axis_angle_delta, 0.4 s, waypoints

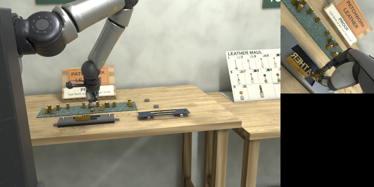R 355 -253 66, 0 0 -100, 100 1 0, 4, tips 13 28 104, 13 52 105, 5 38 53, -8 36 47. Base. Camera -750 -312 435, 95 -12 -28, -14 -99 -3

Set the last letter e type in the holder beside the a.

position: 0.0 0.0 -0.3; rotation: 0.35 -0.92 -0.18 1.3; gripper: 0.0; thumb: 0.1 1.0 -0.3; index: 0.2 -0.9 -0.3; middle: 0.0 0.0 0.0; ring: 0.0 0.0 0.0
